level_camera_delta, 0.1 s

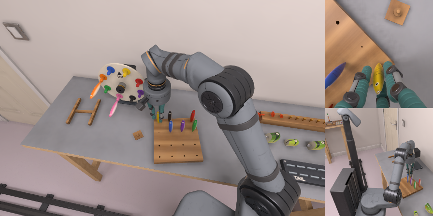R -18 591 404, 1 100 -1, -100 1 -3, 25. Base. Camera 667, 0 79 61, 100 0 0

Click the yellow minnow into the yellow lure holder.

R500503500500500500475 B500500500
